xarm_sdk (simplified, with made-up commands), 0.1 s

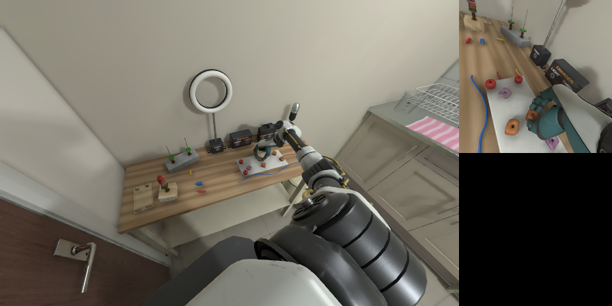R 417 -530 30, -10 24 -97, 93 36 0, 18, tips 15 31 124, 24 63 125, 6 64 125, -10 40 63, -21 39 57. Base. Head -36 47. Camera 55 -53 697, 55 -39 -74, -59 -81 0
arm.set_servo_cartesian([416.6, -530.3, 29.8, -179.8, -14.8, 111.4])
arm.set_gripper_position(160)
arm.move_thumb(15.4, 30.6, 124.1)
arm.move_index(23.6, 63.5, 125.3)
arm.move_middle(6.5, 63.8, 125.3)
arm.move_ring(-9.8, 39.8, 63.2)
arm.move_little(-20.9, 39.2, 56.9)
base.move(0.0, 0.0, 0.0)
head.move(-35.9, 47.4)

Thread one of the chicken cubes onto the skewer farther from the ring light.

arm.set_servo_cartesian([417.2, -530.4, 32.6, -179.8, -14.8, 111.4])
arm.set_gripper_position(28)
arm.move_thumb(16.4, 42.6, 121.1)
arm.move_index(22.4, 56.7, 123.4)
arm.move_middle(6.3, 57.1, 122.4)
arm.move_ring(-9.9, 39.8, 60.9)
arm.move_little(-20.0, 39.2, 54.5)
